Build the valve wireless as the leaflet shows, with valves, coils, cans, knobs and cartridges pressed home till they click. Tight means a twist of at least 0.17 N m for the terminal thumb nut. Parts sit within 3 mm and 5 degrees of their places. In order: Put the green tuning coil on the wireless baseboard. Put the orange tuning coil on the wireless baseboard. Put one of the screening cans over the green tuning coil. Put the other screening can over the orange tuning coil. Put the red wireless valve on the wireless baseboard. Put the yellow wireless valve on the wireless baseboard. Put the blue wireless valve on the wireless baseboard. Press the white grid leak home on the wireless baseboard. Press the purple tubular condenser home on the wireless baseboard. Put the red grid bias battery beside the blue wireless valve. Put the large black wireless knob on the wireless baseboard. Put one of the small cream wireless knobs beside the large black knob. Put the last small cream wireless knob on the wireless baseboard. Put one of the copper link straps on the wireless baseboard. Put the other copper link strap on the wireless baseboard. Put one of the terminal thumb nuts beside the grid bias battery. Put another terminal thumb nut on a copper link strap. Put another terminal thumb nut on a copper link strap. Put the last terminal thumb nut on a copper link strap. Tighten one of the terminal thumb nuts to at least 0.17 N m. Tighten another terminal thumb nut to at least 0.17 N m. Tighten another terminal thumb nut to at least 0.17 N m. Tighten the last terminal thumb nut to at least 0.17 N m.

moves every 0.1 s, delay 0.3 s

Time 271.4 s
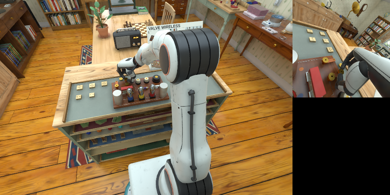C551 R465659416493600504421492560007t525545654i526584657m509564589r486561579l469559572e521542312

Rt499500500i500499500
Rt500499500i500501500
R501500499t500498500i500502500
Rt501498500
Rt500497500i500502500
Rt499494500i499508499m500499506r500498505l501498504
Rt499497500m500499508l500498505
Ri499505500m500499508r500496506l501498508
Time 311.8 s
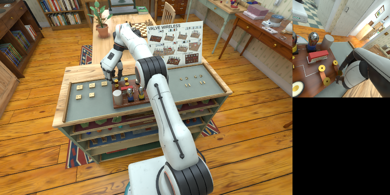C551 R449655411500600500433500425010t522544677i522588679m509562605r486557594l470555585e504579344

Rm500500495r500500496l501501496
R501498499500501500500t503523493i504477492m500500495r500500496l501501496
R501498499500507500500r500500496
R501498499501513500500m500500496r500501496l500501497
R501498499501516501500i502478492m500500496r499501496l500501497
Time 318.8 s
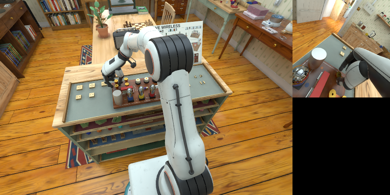C551 R450654399500600500402500478015t515538677i522588678m509562606r486557594l470556585e514549321

R522499509t499502500
R501499510t497498501
R493499515
R496499521t498498500i499498499
R503499521
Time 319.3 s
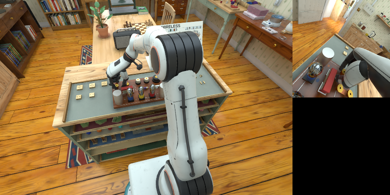C551 R456654397499600500402499478007t525548676i522590679m509562606r486557594l470556585e517547319

R505499515i500491498
R488499503501500500500i501491498
R471499494i501492498
R480500489i500498499
R501499489i500502500
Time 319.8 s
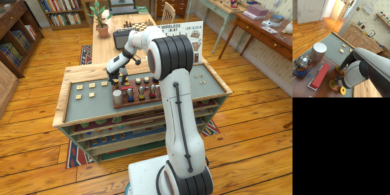C551 R455654405500600499402500478011t522545677i521592679m509562606r486557594l470556585e515553325

R509499485i500503501
R506499481t505503500
R500499480t507505500i499502501
R498499483t508509499
R514499494t505511498
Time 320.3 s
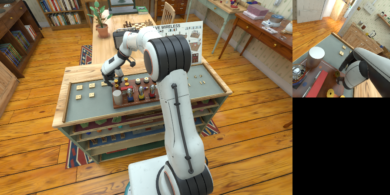C551 R449654401500600501403500478012t516541677i522587677m509562606r486557594l470556585e513551322

R530499504t502510498
R522499509t499502499
R501499510t498498500
R494499515t497496500i500497499
R496499521t498497501
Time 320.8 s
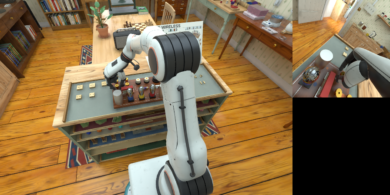C551 R455654396500600501402500478006t524547676i522588678m509562606r486557594l470556585e517547319

R503499520i500493498
R505499515
R488499504i501491498
R471499494i501491498
R480500489i500498500
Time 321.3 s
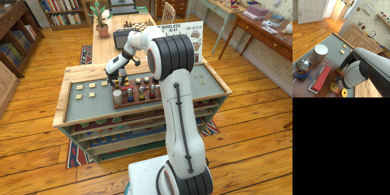C551 R454654404500600499403500478012t521544677i521594679m509562606r486557594l470556585e515552324

R501498489i500502501
R509499485t502504499i499503501
R506499481t504504499
R499499480t507505499i500502500
R497499484t508509498i500501500
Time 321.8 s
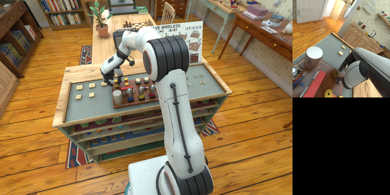C551 R448654402501600500403501478011t518542677i522586678m509562606r486557594l470556585e513552324

R514499494t505511498
R531499504t502510498
R522499509t499502500
R501499510t497498501
R493499515t497496501
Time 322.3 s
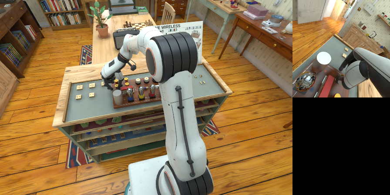C551 R452654395500600501402500478008t524545676i522588678m509562606r486557594l470556585e515547318

R496499521
R503499521i499494499
R505499515i500491498
R488499504i501490498
R471499494i501491498
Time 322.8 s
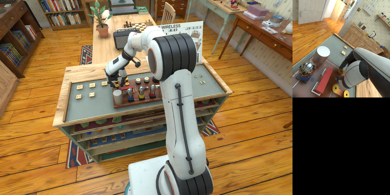C551 R454654402500600499403500478012t522545677i522595679m509562606r486557594l470556585e515551323

R480500489i500498500
R500499489i500502501
R508499485t502503499i500503500
R506499481t505503499i500502500
R500499480t507506499
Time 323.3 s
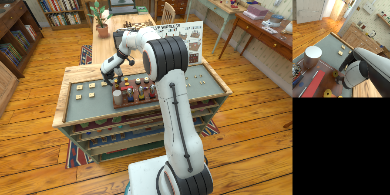C551 R447654403500600500402500478010t521542677i522585677m509562606r486557594l470556585e512553325

R495499483t507509499
R495499490t505511498
Rt502510498
Rt500507499
Rt498503500
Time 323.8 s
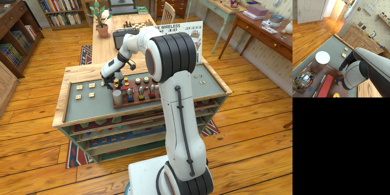C551 R449654395500600500402500478014t523539677i522588678m509562606r486557594l470556585e514548319

R503499500
R520499504t497499500
R534499508t496497500
R523499510t496496500
R501499509t499496501
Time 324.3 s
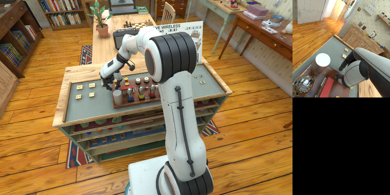C551 R448654394500600500402500478003t525550676i522588678m509562606r486557594l470556585e514548318

R493500515
R496499521i499496499
R503499520
R505499515i499491498
R488499503i500491498
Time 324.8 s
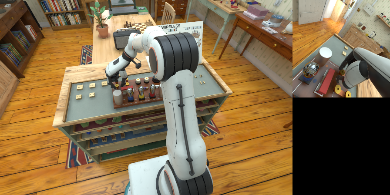C551 R455654400500600499403499478011t521545677i522593679m509562606r486557594l470556585e516549322

R471499494i500491498
R480500489i500499500
R501499489i499502501
R509500485t502503499i499503501
R507499481t505503499i500502500
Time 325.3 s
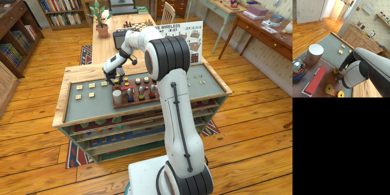C551 R448654404500600499402500478007t521545677i522585677m509562606r486557594l470556585e513553325

R500499480t507505499
R498499483t508509499i500501500
R514499494t506511498
R530499504t502510498
R521499509t499502500
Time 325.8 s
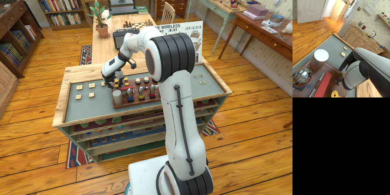C551 R449654397500600500402500478016t519537678i522587678m509562606r486557594l470556585e514549320

R502499510t497498501
R494499515t497497500
R496499521t498498500
R503499520i499493498
R505499515i500491498
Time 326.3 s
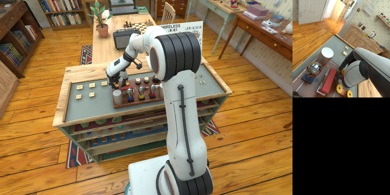C551 R456654398499600499403499478007t523547676i523590679m509562606r486557594l470556585e516548321

R488499504i501490497
R471499494i501491498
R479500489i500499500
R500499489i499503501
R509499485
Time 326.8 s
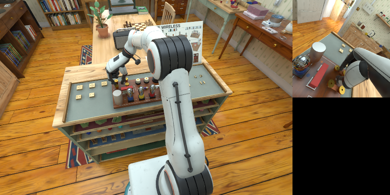C551 R452654405500600499402499478008t521545676i522587678m509562606r486557594l470556585e514553326

R507499480t505503500
R500499480t508504500
R497499483t509508499
R513499494t506511498
R531499504t502510498
